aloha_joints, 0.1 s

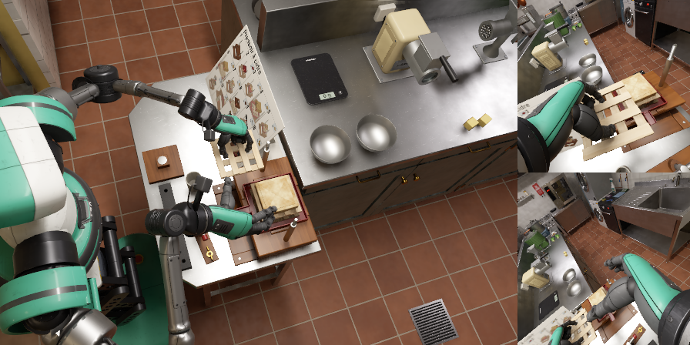R joints 88 54 -53 131 -122 96 -41, 451 -114 535, 55 62 -56, 65 -74 -18, 96, tips 15 -12 123, 21 106 124, 4 106 125, -13 107 122, -28 104 102. L joints 43 44 -38 115 46 -78 54, 502 123 281, 1 -30 -95, -100 -1 -1, 33, tips 15 -14 124, 15 -78 125, 6 -45 62, -10 -43 56, -22 -42 51. Torso joints 418. Base. Camera 287 -432 1424, 20 37 -90, 95 -30 9
[0.751, 0.765, -0.665, 2.002, 0.800, -1.366, 0.943, 0.34, 0.015, -0.014, 0.124, 0.015, -0.078, 0.125, 0.006, -0.045, 0.062, -0.010, -0.043, 0.056, -0.022, -0.042, 0.051, 1.532, 0.941, -0.923, 2.292, -2.125, 1.679, -0.721, 1.00, 0.015, -0.012, 0.123, 0.021, 0.106, 0.124, 0.004, 0.106, 0.125, -0.013, 0.107, 0.122, -0.028, 0.104, 0.102, 0.418, 0.000, 0.000, 0.000]

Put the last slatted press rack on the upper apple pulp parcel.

[0.884, 0.611, -0.730, 1.882, 0.756, -1.431, 0.956, 0.18, 0.016, -0.035, 0.120, 0.017, -0.058, 0.121, 0.006, -0.045, 0.063, -0.010, -0.043, 0.056, -0.021, -0.041, 0.052, 1.531, 0.942, -0.922, 2.292, -2.124, 1.677, -0.722, 1.00, 0.015, -0.012, 0.123, 0.021, 0.106, 0.124, 0.004, 0.106, 0.125, -0.013, 0.107, 0.122, -0.028, 0.104, 0.102, 0.418, 0.000, 0.000, 0.000]
